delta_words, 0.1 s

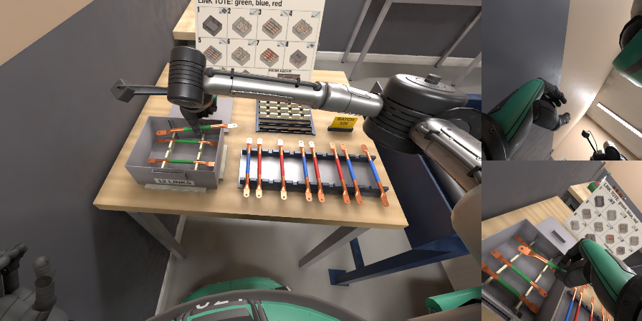R -102 359 367, -1 100 1, -12 -1 99, 0, tips 15 36 124, 16 56 125, 6 44 65, -10 40 59, -21 38 54. L -269 288 47, 33 -61 72, 89 46 -2, 21, tips 15 -29 124, 21 -64 126, 4 -65 125, -12 -65 122, -28 -67 110. Base. Head -10 49. Camera 481, 1 81 59, 100 -1 0

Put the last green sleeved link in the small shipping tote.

R left 35 down 5 away 5 cw 8t501509497i501492497m500500500r500500500l501500500 L right 0 tipaway 0t500500500l500500500 B500500500
